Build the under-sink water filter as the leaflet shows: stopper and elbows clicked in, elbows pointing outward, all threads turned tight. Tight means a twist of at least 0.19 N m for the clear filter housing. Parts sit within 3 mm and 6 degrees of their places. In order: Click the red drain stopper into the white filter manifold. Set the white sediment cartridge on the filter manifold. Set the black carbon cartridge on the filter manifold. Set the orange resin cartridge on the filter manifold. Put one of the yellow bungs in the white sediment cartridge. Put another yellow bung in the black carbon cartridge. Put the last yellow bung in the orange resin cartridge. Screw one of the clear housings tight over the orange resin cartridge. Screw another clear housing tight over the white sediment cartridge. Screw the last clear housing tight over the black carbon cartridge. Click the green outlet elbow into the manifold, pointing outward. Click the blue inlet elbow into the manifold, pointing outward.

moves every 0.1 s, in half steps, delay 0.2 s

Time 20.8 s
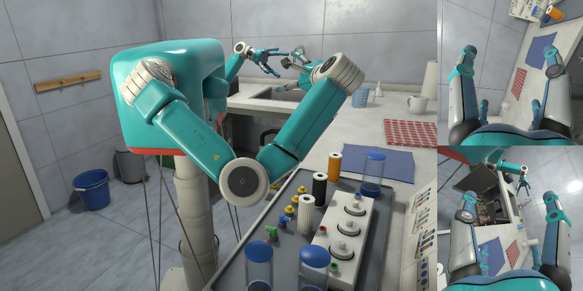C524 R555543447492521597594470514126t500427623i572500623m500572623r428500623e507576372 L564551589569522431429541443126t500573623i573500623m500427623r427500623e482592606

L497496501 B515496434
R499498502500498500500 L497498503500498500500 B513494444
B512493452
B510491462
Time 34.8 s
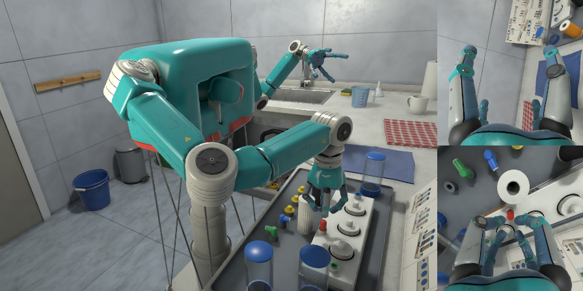C524 R556613395500600500596500473026t500480623i519500623m500519623r481500623e491566365 L608551543539522411413541473126t500573623i573500623m500427623r427500623e538592588

hold
Rt500499500i501500501m500501500r499500500
Rt500492503i511500503m500508503r488500503
Rt500475505i535500505m500525505r462500504
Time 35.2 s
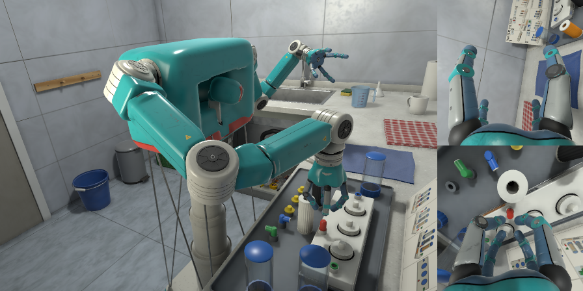C524 R556612395500600500596500473026t500480623i519500623m500519623r481500623e492564365 L608551543539523411413541473126t500573623i573500623m500427623r427500623e538592588

Rt500462503i555500498m500542503r442500496
Rt500457497i560500487m500545497r443500488
Rt500470495r460500486
Rt500483495i523500488m500517495r480500490
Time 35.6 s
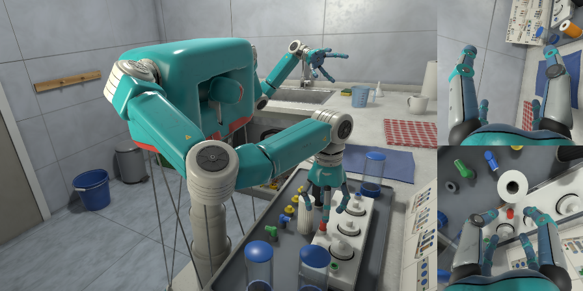C524 R556612395500600500596500473069t500458628i548500629m500540628r450500628e492564365 L608551543539523411413541473126t500573623i573500623m500427623r427500623e538592588

Rt500493498i511500493r489500492
Ri509500493r492500494
Rt500499500r493500494
R497496501500502500500t500505500m500496500
